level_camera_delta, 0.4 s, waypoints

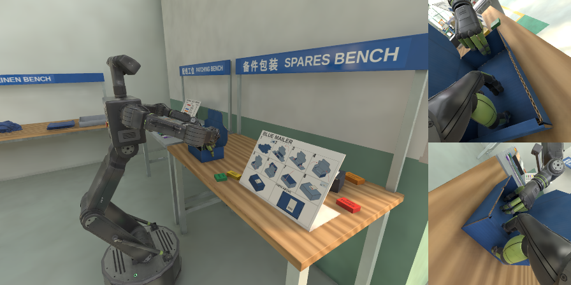R -30 500 1285, 25 95 21, -47 -7 88, 3, tips 16 34 124, 24 53 124, 9 52 124, -10 44 56, -22 42 51. L -114 525 1448, 2 100 -2, -54 3 84, 43, tips 16 -18 124, 24 -76 125, 6 -76 125, -10 -40 66, -21 -39 60. Base. Camera 543, -1 31 95, 100 3 0

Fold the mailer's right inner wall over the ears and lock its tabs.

R500506499507500503497t501525490i498492497m497492495r500499499l500500500 L499500500500500500498t500499501r500500500l500500500 B500500500
